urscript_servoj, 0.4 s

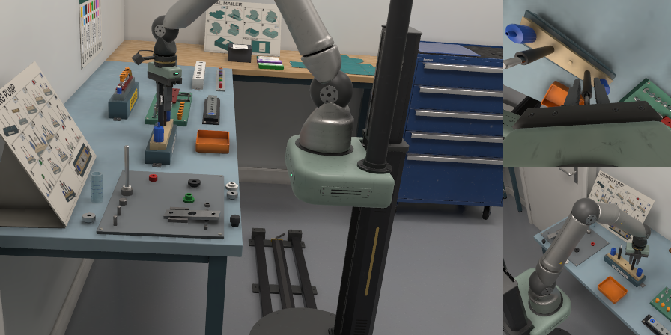R joints 16 25 -2 107 1 48 -59, 505 -146 115, 0 0 -100, 65 -76 0, 25. Torso joints 544. Base. Camera 348 1527 598, -7 -93 -37, -100 4 7
servoj([0.2775, 0.4440, -0.0330, 1.8692, 0.0218, 0.8312, -1.0236])
rq_move(197)
set_torso([0.544])
set_base([0.000, 0.000, 0.0000])

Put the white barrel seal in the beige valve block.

servoj([0.2773, 0.4163, -0.0331, 1.8534, 0.0201, 0.8741, -1.0221])
